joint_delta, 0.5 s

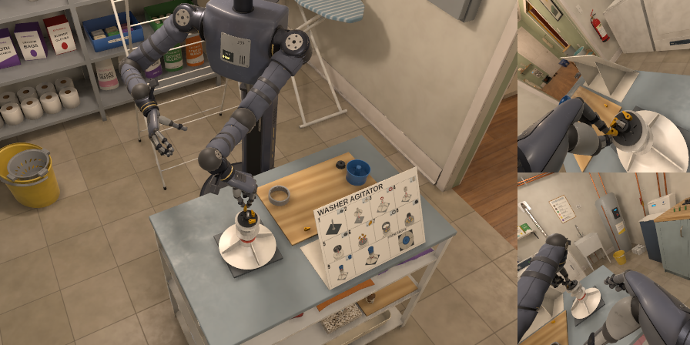R joints 32 43 -39 116 -113 41 -119, 503 -34 290, -12 88 -47, 99 13 0, 96, tips 15 -12 123, 21 106 124, 4 106 125, -13 107 122, -28 104 102. L joints 54 -16 19 61 -68 -115 90, 606 283 212, 1 3 -100, 43 -90 -2, 0, tips 15 -39 125, 16 -55 126, 7 -44 66, -10 -42 59, -22 -41 53. Torso joints 784. Base. Camera 1506 731 1455, -62 -28 -73, -43 90 2

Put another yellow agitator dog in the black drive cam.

L507501503464491494548500t501491498i501509497m500500500r501500501l500500500 B500500500
